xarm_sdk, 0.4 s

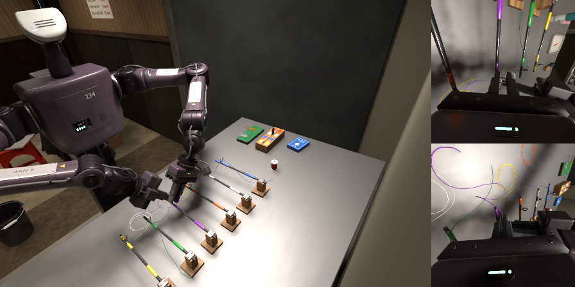R 483 39 941, 13 61 -78, 0 79 62, 1. L 510 49 939, -1 -62 -79, -2 -79 62, 14. Base. Camera 1033 -231 1545, -59 58 -57, 74 67 -9
right.set_servo_cartesian([483.3, 39.4, 941.1, 141.7, 5.6, 175.4])
right.set_gripper_position(5)
left.set_servo_cartesian([509.5, 48.6, 939.3, 141.9, -0.1, -1.4])
left.set_gripper_position(107)
base.move(0.0, 0.0, 0.0)

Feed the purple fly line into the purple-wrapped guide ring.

right.set_servo_cartesian([482.4, 39.7, 940.6, 141.7, 5.6, 175.4])
right.set_gripper_position(29)
left.set_servo_cartesian([507.7, 49.0, 938.8, 141.8, -0.1, -1.5])
left.set_gripper_position(83)
base.move(0.0, -0.1, 0.0)
